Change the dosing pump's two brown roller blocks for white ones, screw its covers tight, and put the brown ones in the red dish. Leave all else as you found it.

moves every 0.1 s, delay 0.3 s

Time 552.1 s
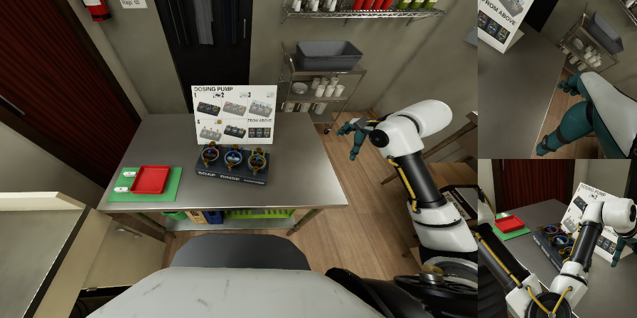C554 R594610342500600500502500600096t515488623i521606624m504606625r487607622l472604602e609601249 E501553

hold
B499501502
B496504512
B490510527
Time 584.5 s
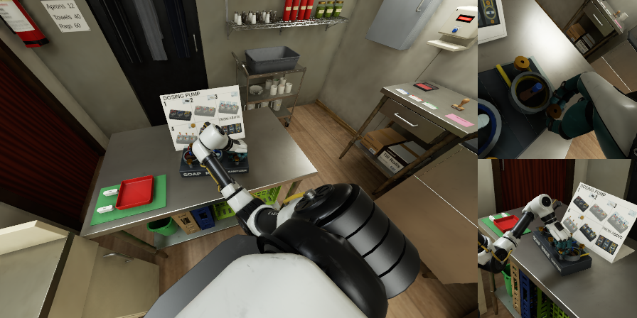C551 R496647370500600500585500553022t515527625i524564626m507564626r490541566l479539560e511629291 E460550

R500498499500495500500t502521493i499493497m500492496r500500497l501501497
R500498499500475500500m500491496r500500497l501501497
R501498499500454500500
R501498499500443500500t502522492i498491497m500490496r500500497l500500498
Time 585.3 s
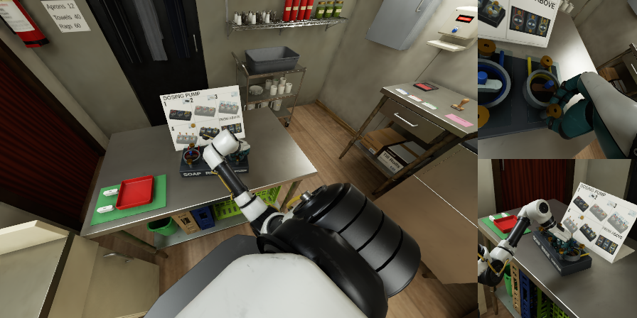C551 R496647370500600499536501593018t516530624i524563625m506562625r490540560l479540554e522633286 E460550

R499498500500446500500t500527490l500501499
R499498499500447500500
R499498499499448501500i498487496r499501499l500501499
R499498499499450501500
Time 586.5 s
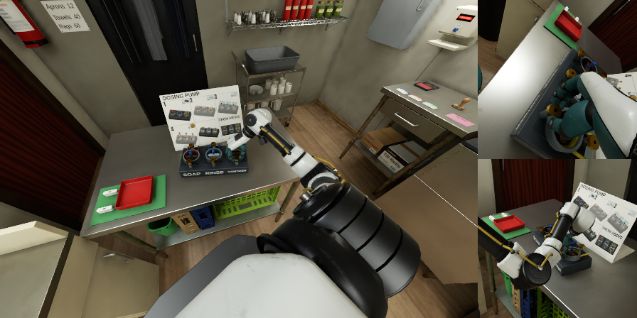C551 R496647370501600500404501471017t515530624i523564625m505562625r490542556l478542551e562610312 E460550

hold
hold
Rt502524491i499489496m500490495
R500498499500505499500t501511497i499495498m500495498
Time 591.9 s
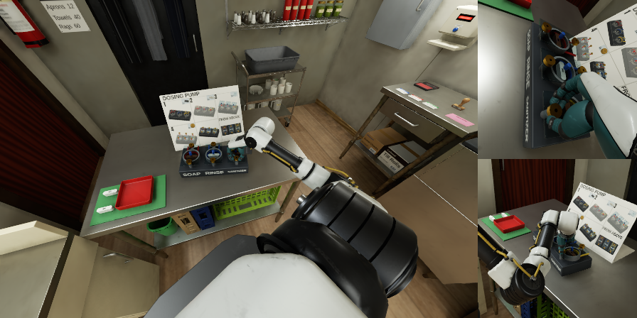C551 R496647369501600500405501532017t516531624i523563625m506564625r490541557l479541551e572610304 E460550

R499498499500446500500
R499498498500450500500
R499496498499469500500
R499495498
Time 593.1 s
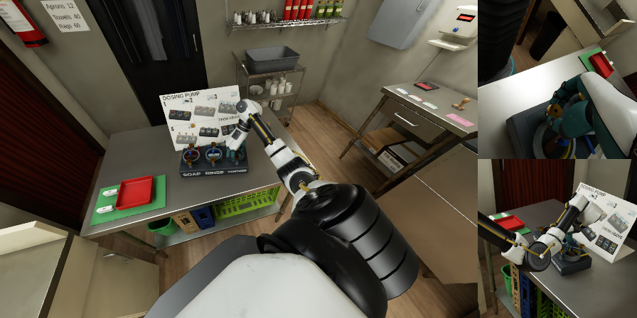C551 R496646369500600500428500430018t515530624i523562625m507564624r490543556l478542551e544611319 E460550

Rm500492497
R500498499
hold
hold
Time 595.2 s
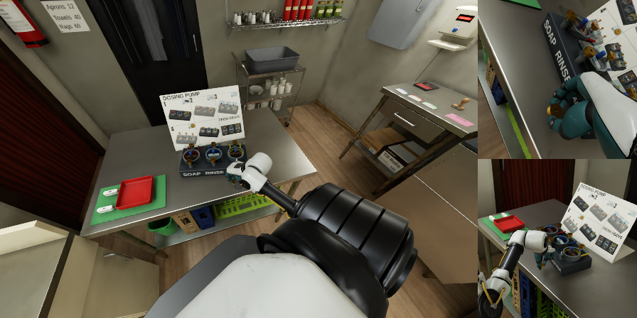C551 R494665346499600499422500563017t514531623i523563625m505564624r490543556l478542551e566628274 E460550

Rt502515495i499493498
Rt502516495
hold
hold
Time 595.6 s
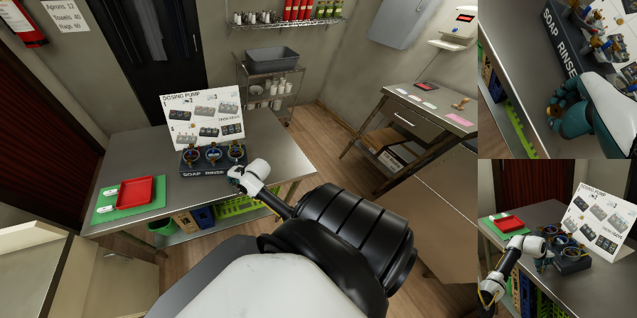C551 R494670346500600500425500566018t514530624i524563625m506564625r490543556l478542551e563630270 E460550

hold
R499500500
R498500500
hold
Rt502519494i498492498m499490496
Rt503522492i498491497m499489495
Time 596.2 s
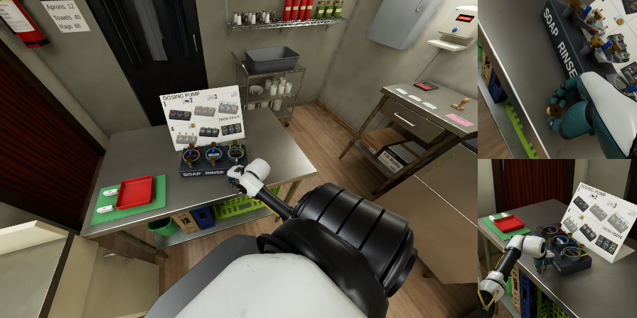C551 R494670346500600500425500566018t514530624i524562625m506564625r490543556l478542551e563630270 E460550

Rt503525490i498489496m499488494
R499500500t501513496i499495498m500494497
Rt500499500i501500500m501500500
Rt500497500i500502500m501502500
Rt500496500i500504500m500504500
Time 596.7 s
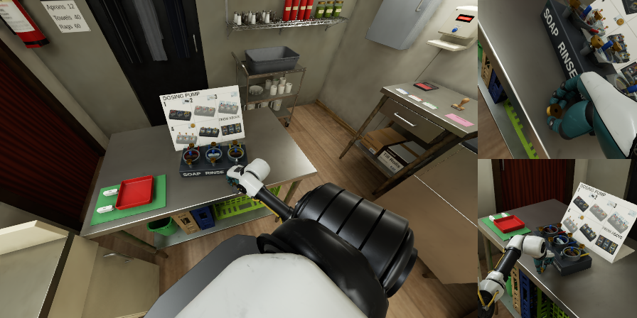C551 R494670347500600500425500566017t515531623i524562625m505564624r490543556l478542551e563630270 E460550

R499494500500501500500t500490500i500512500m500511500r500499502l500499501
R499483500500504500500t500490501i499513500m500511501r501497503l501497503
R499469503500514500500i499508501m500507501r500498506l500499504
R498458506500530500500t501497500i499502500r500499504l500499503
R497451510500543500500m500499500r500500503l500499506
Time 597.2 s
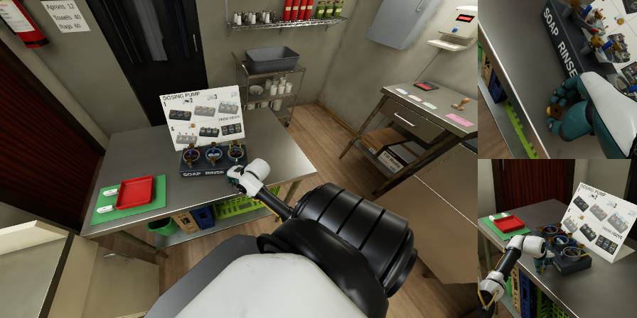C551 R494670346500600500425500566028t514526624i525568625m506569624r490543556l478542551e563630270 E460550

R497449512500549499500r500501504
R498454517500551499500
R498463524499552499500r500500502
R499475535499551499500r500500502
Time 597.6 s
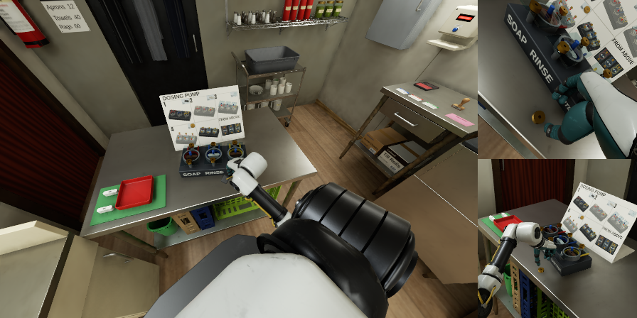C551 R494655349499600500454500589042t515518624i524575625m506576625r490540561l478540555e552634269 E460550

R499486545500552499500r500499501
R499494549500550499500
R499497548500547499500
R499496545501544499500
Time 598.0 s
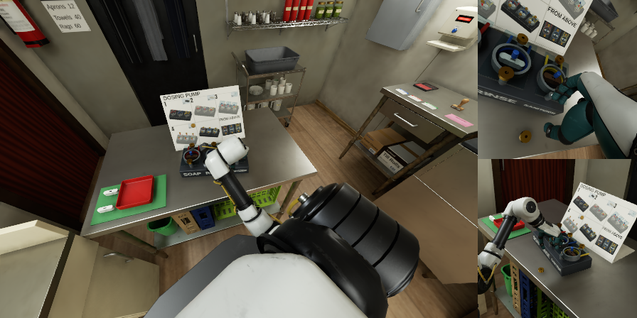C551 R494640359499600499524501597042t515518624i524575625m506575625r490541565l478539559e522635278 E460550

R499497540501540499500
R500497536501536499500
R500498531500531500500
R500497526500526500500
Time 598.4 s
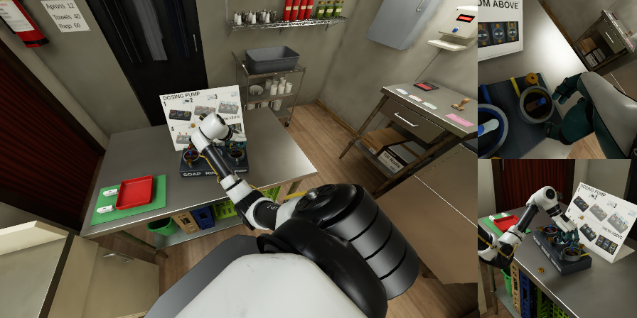C551 R494639378500600499580501560042t515518624i524575625m506575625r490540566l478539559e508624299 E460550

R500497520501521500500
R500498514501515500500
R500499507501509500500
R500498502
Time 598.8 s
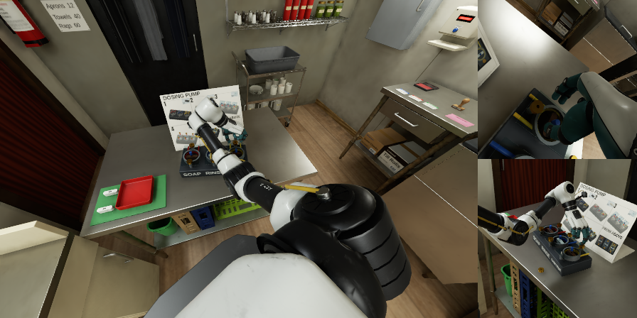C551 R494639392500600499598500519042t515518624i524575625m506575625r490540566l478539559e500608315 E460550

hold
hold
hold
hold
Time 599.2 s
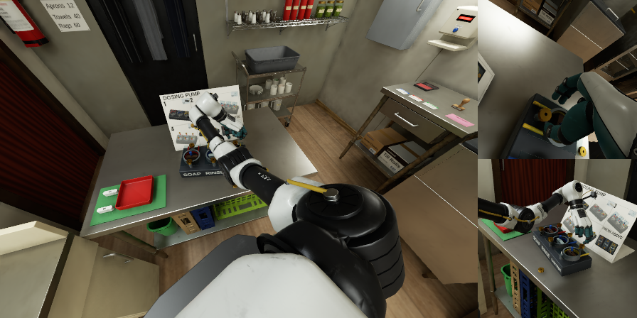C551 R494639396500600500600500503042t515518624i524575625m506575625r490540566l478539559e497600321 E460550

R501498497
R501497497
hold
hold
hold
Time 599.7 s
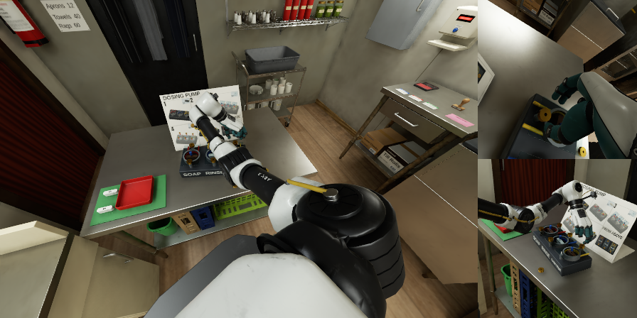C551 R494638396500600500600500504042t515518624i524575625m506575625r490540566l478539559e497600321 E460550

R500507498
R500515499
R500518498499500500500
R500514499
R499511498
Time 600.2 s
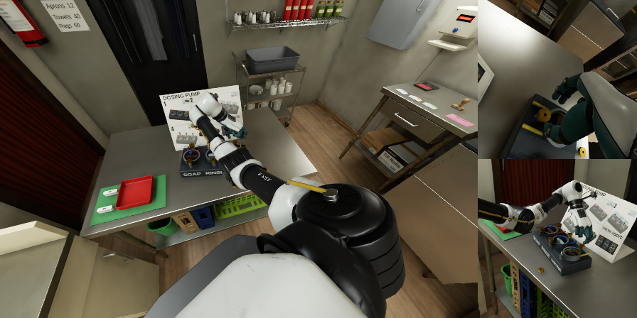C551 R494639396500600500600500504042t515518624i524575625m506575625r490540566l478539559e497601320 E460550

R500507498
R500503498
hold
hold
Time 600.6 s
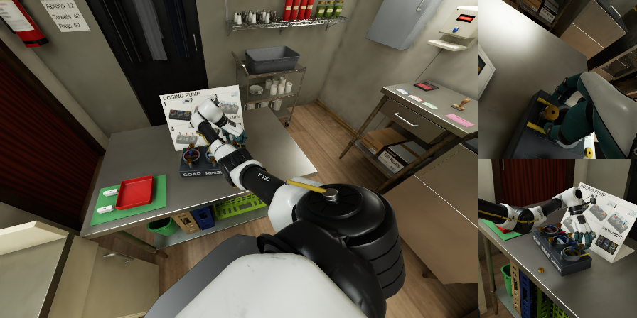C551 R494646396500600499600500503042t515518624i524575625m506575625r490540566l478539559e497601320 E460550

hold
Rt500511500i500489500m500489500
hold
Rt500511500i500489500m500488500
Rt500508500m500495500
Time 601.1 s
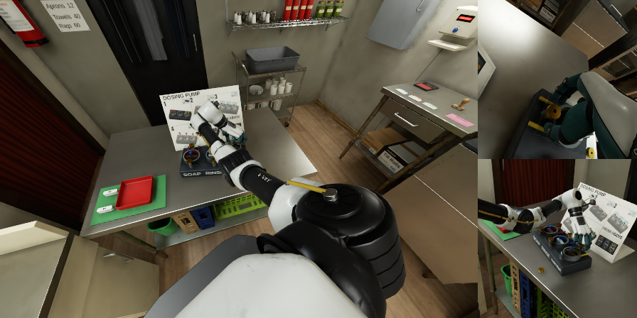C551 R494648396500600499600500504041t515518624i524575625m506575625r490540566l478539559e497601320 E460550

Rt500497500i500496500m500496500
Rt500507498i499496499m500496498
Rt502518494i499491497m500491496r500500497l501501498
Rt503528490i498488496m499488494l501501497
R499498498501490500500r500500497
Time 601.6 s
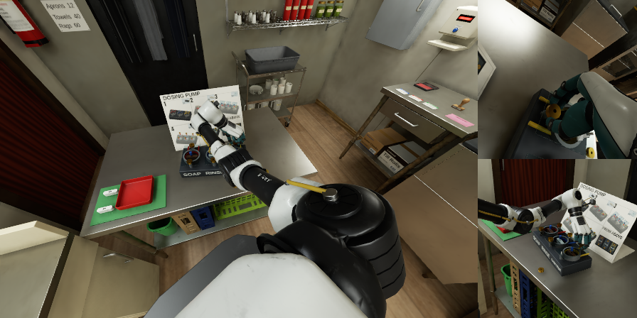C551 R494647396500600499600500504022t515527625i524563626m506563626r490540566l478539559e497601320 E460550

R500498499501473500500t502527490i498487496m499487495r500500497l501500498
R500498498500460500500t501519494i499490497m500490496r500500497l501500498
R500498498500451500500t500518494i499491497l500500498
R500499498500445500500t501521493i498490496m500489495r500500497l500500498
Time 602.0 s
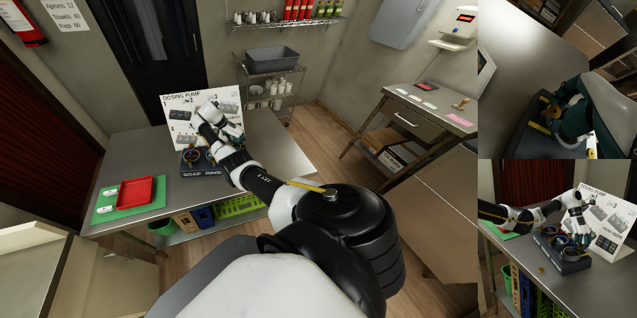C551 R494648396500600500600500508018t516529624i524562625m506562625r490540563l479540557e498603319 E460550

R500499499500442500500t501524492i498488496m500488495l500500498
R500499499500442500500t501527490i498487495m499487494r500501497l500501498
R500499499500441501500l500501498
R500499498500441501500
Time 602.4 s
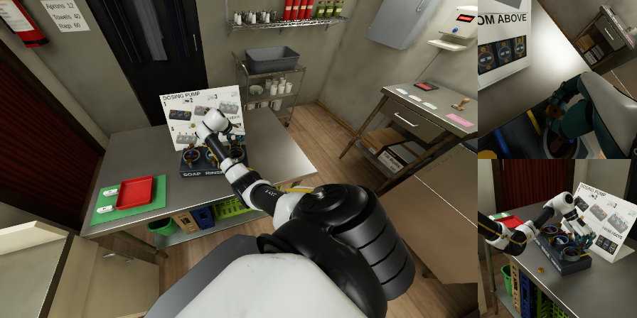C551 R494648396500600500573500568018t516529624i524562625m506562625r490540560l479540554e509618308 E460550

R500499498500442501500r499501499l500501499
R500499499500444501500
R500499499499446501500
R500499499499448501500r500502499
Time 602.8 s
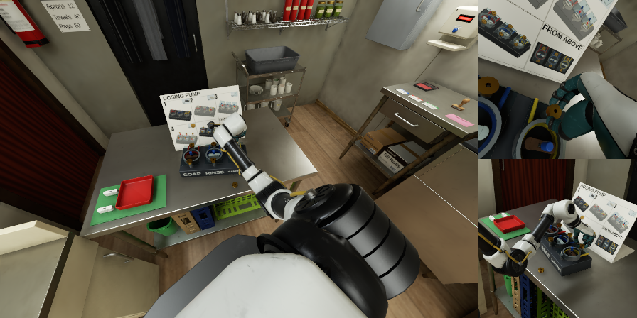C551 R494648397501600500499500600017t516530624i524562625m505562625r490541557l478541552e530624305 E460550

R500499499499449501500
R501498499499450501500
R501499499499451501500
R501499499499453501500
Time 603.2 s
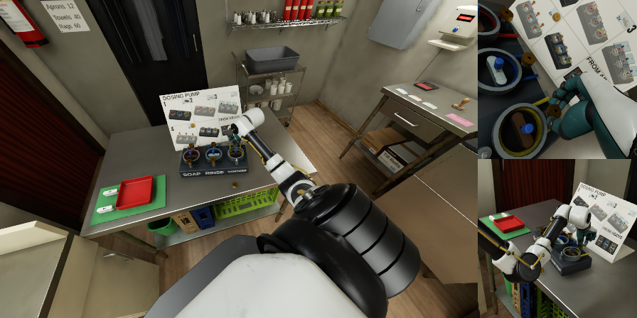C551 R493648396501600500429501570017t515529624i524561625m505562625r490542556l478541551e547617312 E460550

R500499499499454501500
R500498499499464501500
R500498498499481500500
hold
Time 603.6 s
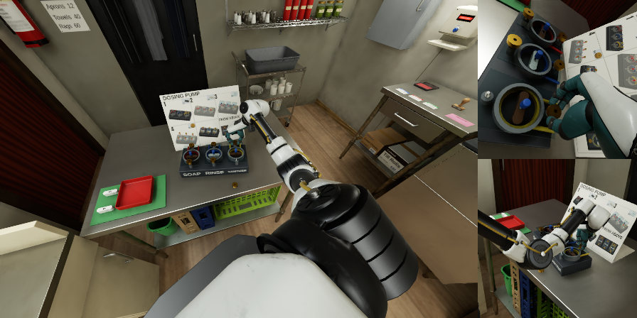C551 R494648396501600500400501509017t515530624i524562625m505562625r490543556l478542551e542608322 E460550

R500498498
hold
Rt500514496i499494498m500493497
Rt501500500i500500501m500499500
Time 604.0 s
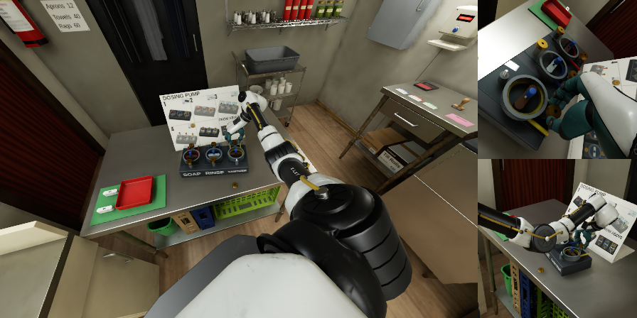C551 R494648396500600500403500475017t516530624i524562625m505562625r490543556l478542551e533601328 E460550

R501499498500510500500t500498500i500502500m500502500
R501499498500527500500t500496500i500504500m500504500
R501499498500540500500t500495500i500507500m500507500r500499502l500499501
R501498498500547500500i499507500m501507500r500497503l500499504
R500498498501548500500t500498500m501504500r500499505l500499503
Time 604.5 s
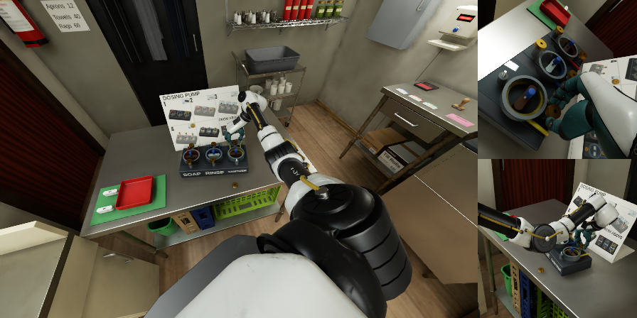C551 R494648396500600500402500480021t516527624i525563625m505563625r490543556l478542551e534602327 E460550

R498498498501549500500i499501500r500499503l501499505
R497498498500550500500r500501505
R498499498500551500500t499500500r500499505l500500503
R499499499500553500500r500499505l500500502
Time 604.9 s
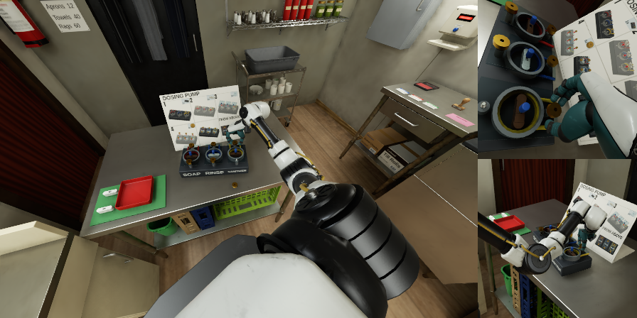C551 R494648396501600500409501541032t516523624i524570625m506571625r490541559l478540554e547612317 E460550

R500499499501555499500
R499499499500557499500
R499499499500559499500l501500501
R499499499500559499500
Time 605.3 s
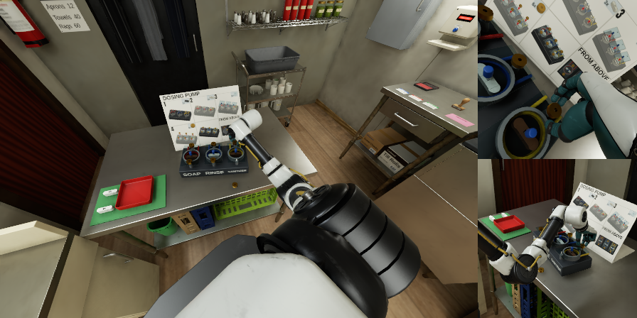C551 R494648396500600499459501591032t515523624i523570625m506571625r490540565l478540558e542621307 E460550

R499499499499559498500
R499499498499559498500l500499501
R499497498499558498500
R499497498499553499500
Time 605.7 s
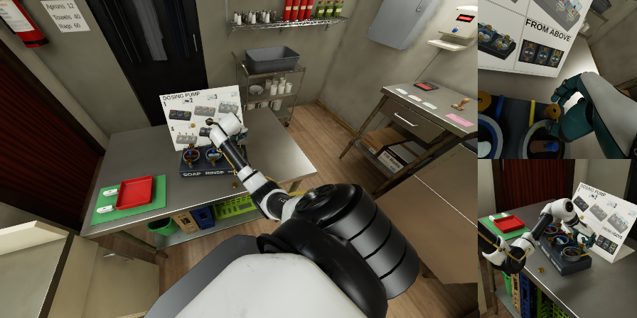C551 R494648396499600500539500592032t515523624i523570625m506571625r490540566l479540559e520624305 E460550

R499497498499547499500
R500498498500536499500
R500497497500519499500
R501497497500506500500
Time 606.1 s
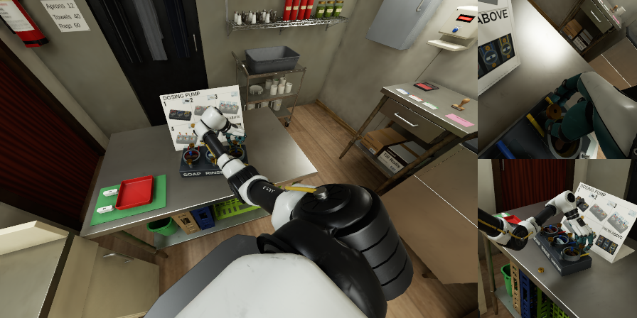C551 R494648396499600500593501536032t515523624i523570625m506571625r490540566l479539560e503611314 E460550

hold
hold
Rt500510500i500490500m500490500
R499498499t501505499i500498499m500498499r500500499l500500499
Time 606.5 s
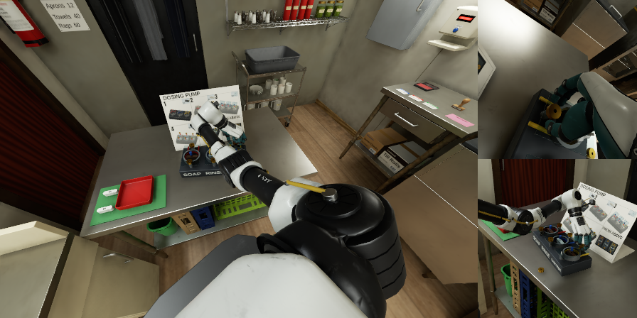C551 R494648396500600500600500504032t515523624i523570625m506571625r490540566l479539560e498602319 E460550

Rt500502500i500497500m500497500r500500499
Ri500499500m500497500
Rt501509498i500493499m500494499r500500499
Rt502517495i499490497m500491497r500500497l501501497
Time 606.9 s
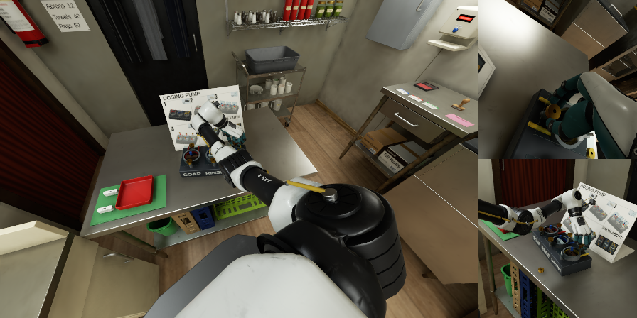C551 R494648396500600500600500504022t515527624i524565625m506565625r490540566l478539560e497602320 E460550

R500498498500492500500t502520494i499490497m499492496
R500498499500475500500m499492497r500500497
R500498498500461500500r500500497l501501498
R501498498500452500500t501519494i498491497m500492497l500500498
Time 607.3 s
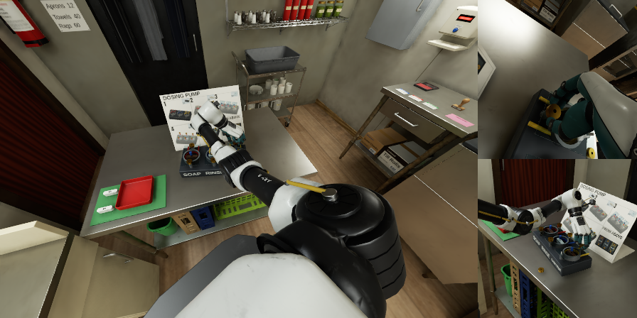C551 R494648396500600500600500504020t515528624i524563625m506563625r490540565l478539558e497602320 E460550

R501498499500445500500i498490497r500500497l500500498
R501499499500442500500t501521493i498489496m500490496r500501497l500500498
R500499498501441501500t502524491i498488496m500489495l500501498
R500498498501441501500t502525491i498487496r500501498l500501498
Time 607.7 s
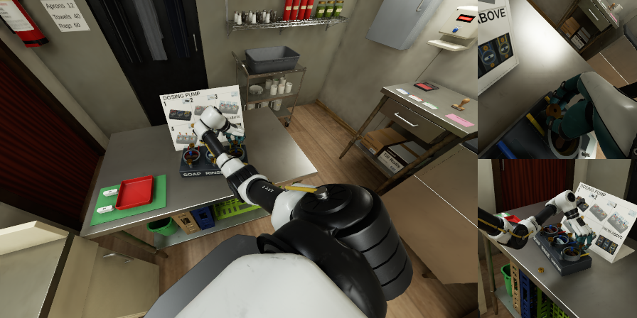C551 R494648396500600499587500550018t516530624i524563625m505563625r490540561l479540555e505614311 E460550

R500498499500441501500r500501498l500501498
R500499499500442500500t501524491
R500499498500443501500
R500499498500446501500r499501499l500501499
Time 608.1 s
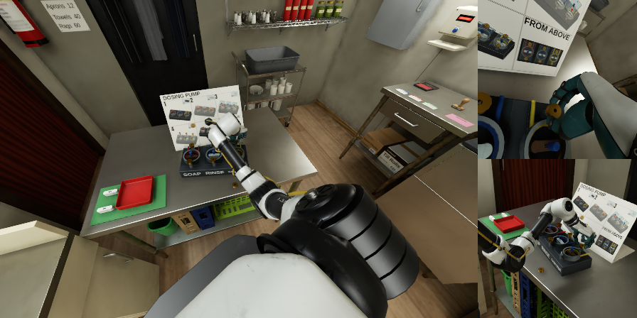C551 R494648396500600500521500598017t516530624i524563625m506563624r490541558l478541553e524624304 E460550

R500499498499448501500
R500499498499449501500
R500499498499450501500
R500498498499451501500
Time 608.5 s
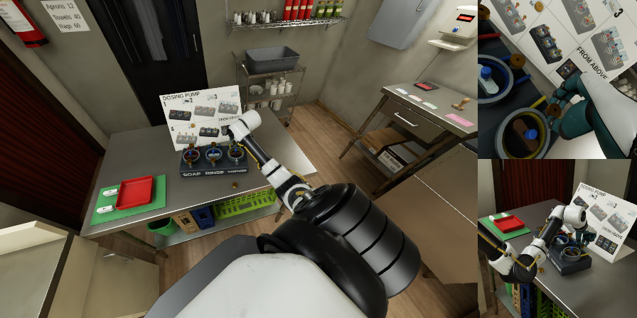C551 R494648396501600500444500583017t515531623i524563625m506563624r490542556l478541551e545620309 E460550

R500499499499453500500
R500499499499454500500
R500498498499462501500
R499498497499479501500
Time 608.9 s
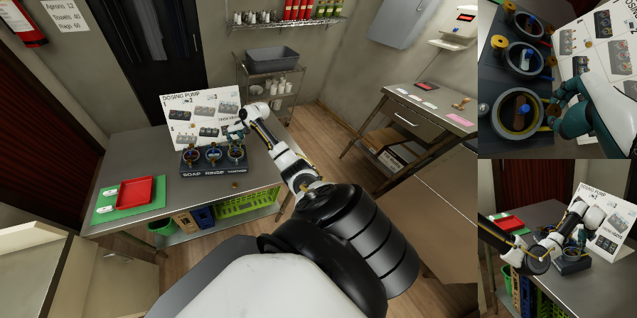C551 R494648396501600501404501527017t514531623i524563625m506563625r490542556l478542551e546610319 E460550

hold
R500498497
hold
Rt502514496i498493498m500493498
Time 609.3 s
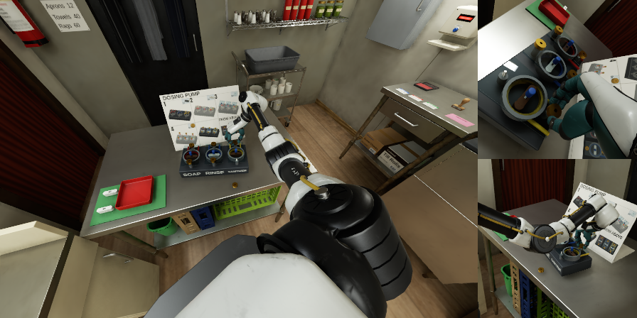C551 R494648396500600499403499476017t514531623i524562625m506563624r490542556l478542551e533601328 E460550

Rt501501500i500499500m500499500
R500498498501509499500t501498500i500502500m500502500
R500499498501526499500t501497500i500504500m500504500
R501499498500540500500t501495500i500507500m500506500r500499502l500499501
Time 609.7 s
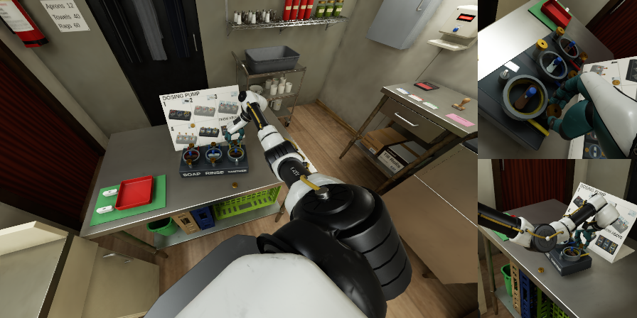C551 R494648396500600499403500475017t514530623i524562625m506563625r490542556l478542551e533601328 E460550

R501498498500546501500t501495500i500507500m500506500r500499504l500499503
R500497499501548500500t501497500i500504500m501503500l500499504
R498498499501548500500r500499507l501498506
R497498498500549500500r500499505
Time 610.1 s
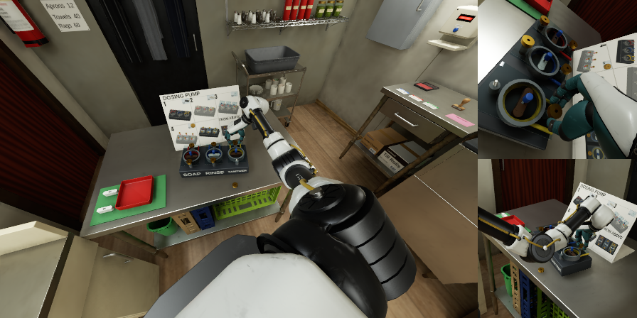C551 R494648396501600499400501507025t514527624i524567625m506567625r490542556l478542551e542607322 E460550

R498499498500551500500t500500501r500499504l500500503
R499499499501554500500r500500502l500500502
R500499500501556499500r500500502
R499498500500557499500
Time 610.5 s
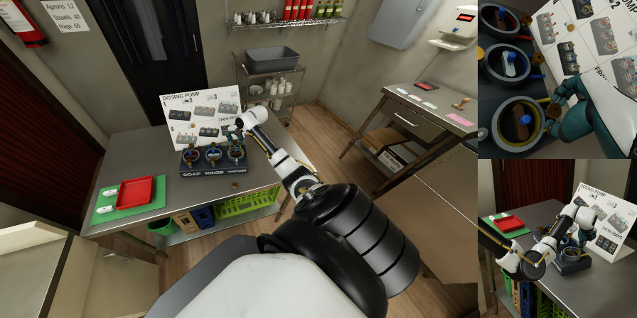C551 R494648396500600499427501568032t515524624i524571625m507570625r490540563l478540557e548616312 E460550

R499498499500559499500
R499498499500559499500l501499501
R499498498499559499500
R499498498499559498500
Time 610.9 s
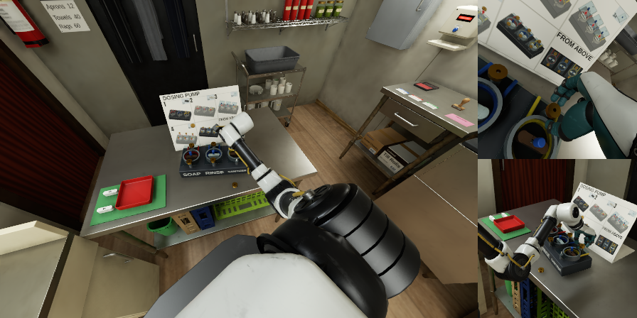C551 R494648396499600500496500600032t515524625i524571625m507570625r490540566l478540559e532624305 E460550

R499498499499558498500
R499498499499554498500
R499497498499549499500
R500497497500538499500
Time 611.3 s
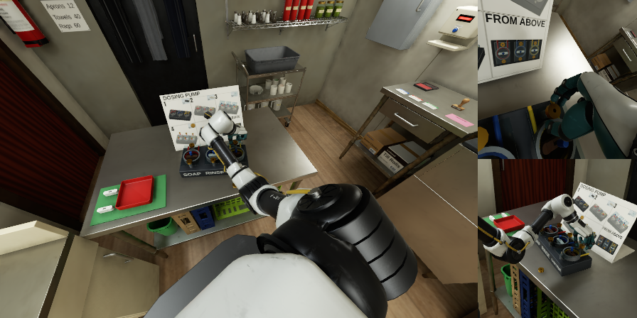C551 R494648396499600500571501570032t515524625i524571625m507570625r490540566l479539560e511619308 E460550

R500496497500520499500
hold
hold
hold
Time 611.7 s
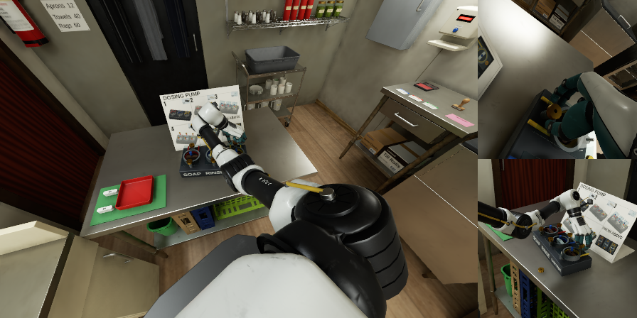C551 R494648396500600500600500509032t515524625i524571625m507570625r490540566l479539560e498603318 E460550

hold
hold
R499499500
hold
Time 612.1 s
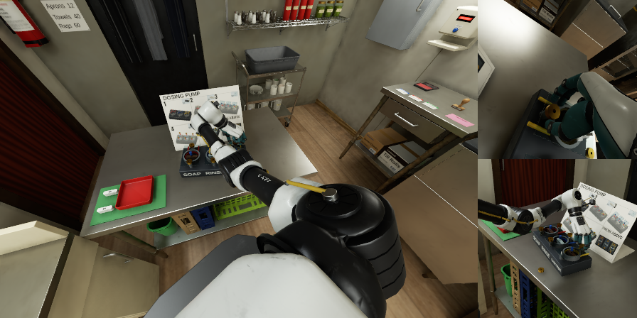C551 R494647396501600499600499504032t515524625i524571625m507570625r490540566l479539560e497602320 E460550

hold
hold
Rt500506500i500490500m500490501
hold
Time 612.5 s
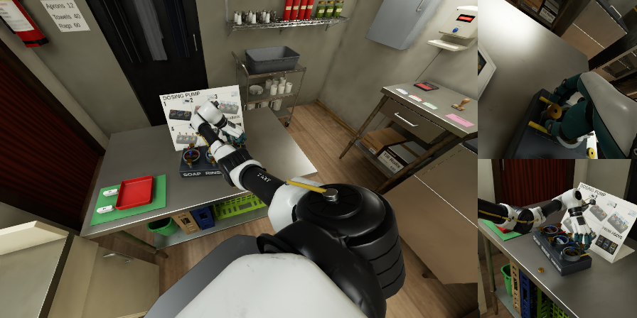C551 R494648396501600499600500504032t515524625i524571625m507570625r490540566l479539560e497601320 E460550

Rt500506500i499494500m500495500
Rm500499499
Rt501511497i499495498m499494497r500500499l500500499
Rt502521493i499489496m499488495r500500497l500500497
Rt503529489i498484495m499484494l501500497
Rt503527489r500500497
